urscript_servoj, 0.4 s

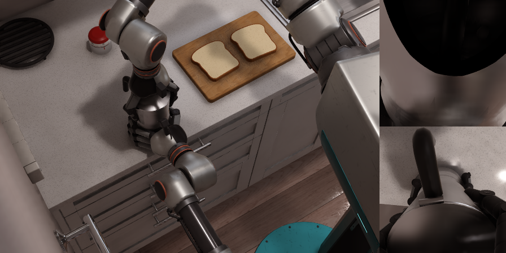R joints -40 120 30 112 -73 69 11, 450 -363 117, -1 0 -100, -91 -42 1, 74, tips 0 -47 144, 23 37 146, 0 45 146, -23 40 146. L joints 50 -11 -78 71 -148 14 -75, 457 -390 36, 29 -94 -18, -95 -30 1, 68, tips 0 45 144, 23 -29 145, 0 -41 146, -23 -46 147. Torso joints 716. Base. Camera 569 312 1162, -16 -49 -86, -96 28 2
servoj([-0.7017, 2.1022, 0.5154, 1.9468, -1.2719, 1.2093, 0.1904]) # right
rq_move(106) # right
set_thumb([0.000, -0.047, 0.144]) # right
set_index([0.023, 0.037, 0.146]) # right
set_middle([0.000, 0.045, 0.146]) # right
set_ring([-0.023, 0.040, 0.146]) # right
servoj([0.8671, -0.1916, -1.3583, 1.2356, -2.5753, 0.2455, -1.3166]) # left
rq_move(118) # left
set_thumb([0.000, 0.045, 0.144]) # left
set_index([0.023, -0.029, 0.145]) # left
set_middle([0.000, -0.041, 0.146]) # left
set_ring([-0.023, -0.046, 0.147]) # left
set_torso([0.716])
set_base([0.000, 0.000, 0.0000])

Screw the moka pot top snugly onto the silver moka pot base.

servoj([-0.7027, 2.1055, 0.4920, 1.9474, -1.2813, 1.1747, 0.3605]) # right
rq_move(136) # right
set_thumb([0.000, -0.015, 0.139]) # right
set_index([0.023, 0.022, 0.143]) # right
set_middle([0.000, 0.024, 0.144]) # right
set_ring([-0.023, 0.020, 0.143]) # right
servoj([0.6521, -0.2341, -1.1487, 1.3045, -2.8110, 0.3817, -1.3908]) # left
rq_move(147) # left
set_thumb([0.000, 0.019, 0.140]) # left
set_index([0.023, -0.021, 0.144]) # left
set_middle([0.000, -0.025, 0.145]) # left
set_ring([-0.023, -0.041, 0.147]) # left
set_base([0.000, 0.000, 0.0001])
